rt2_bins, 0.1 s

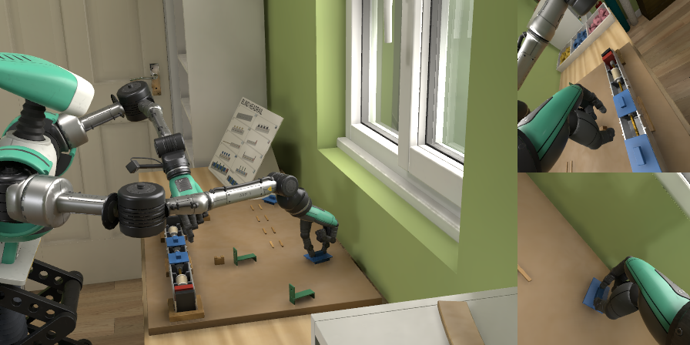R 775 -188 44, 1 0 -100, 95 30 1, 9, tips 15 29 124, 15 63 126, 7 44 70, -10 40 61, -20 39 55. L 463 -140 104, 9 3 -100, -18 98 1, 18, tips 15 -24 124, 15 -71 126, 6 -43 73, -10 -39 63, -22 -39 57. Base. Camera 387 -1554 686, 17 94 -30, 98 -19 -4

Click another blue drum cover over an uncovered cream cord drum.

0 129 128 129 128 128 128 255 128 128 128 128 128 128 128 128 128 128 128 128 128 128 128 140 144 128 128 128 149 207 128 128 128 128 128 128 128 128 128 128 128 128 128 128 128 128 128 128
